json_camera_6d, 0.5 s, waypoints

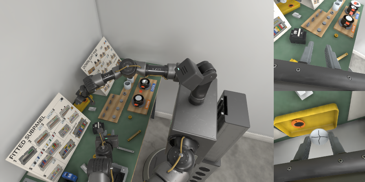R -413 68 1228, -51 38 77, -39 69 -61, 45. L -154 231 954, -5 -26 96, 100 -6 3, 30. Base. Camera 1024, -2 -66 -75
{"right": {"position": [-0.413, 0.068, 1.228], "rotation": [0.765, 0.610, 0.206, -0.390, 0.693, -0.606], "gripper": 0.045}, "left": {"position": [-0.154, 0.231, 0.954], "rotation": [-0.053, -0.963, -0.265, 0.998, -0.063, 0.031], "gripper": 0.030}, "base": [0.000, 0.000, 0.000]}

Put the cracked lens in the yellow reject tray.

{"right": {"position": [-0.420, 0.101, 1.269], "rotation": [0.765, 0.609, 0.211, -0.383, 0.693, -0.610], "gripper": 0.043}, "left": {"position": [-0.154, 0.231, 0.955], "rotation": [-0.053, -0.963, -0.265, 0.998, -0.063, 0.030], "gripper": 0.030}, "base": [0.000, 0.000, 0.000]}
